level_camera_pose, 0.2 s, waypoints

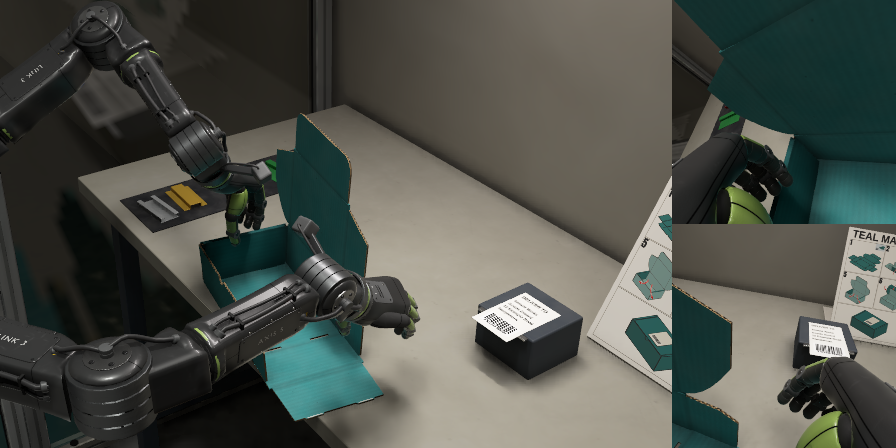R 53 845 1169, -14 88 46, 91 -7 41, 58, tips 15 10 125, 21 83 125, 4 83 125, -13 84 122, -27 85 109. L -146 844 1422, -1 100 1, -43 1 -90, 41, tips 15 -18 124, 21 -75 126, 4 -75 126, -12 -76 122, -28 -78 110. Base. Camera 960, 0 50 86, 100 -1 0
R513711542486588546591493541058t500500500i500500500m500500500r500500500l500500500 L464711606499600501457501410041t500500500i500500500m500500500r500500500l500500500 B500500500

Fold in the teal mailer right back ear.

R513711542487588546591493541058l500499500 L464712605500600501434500425041
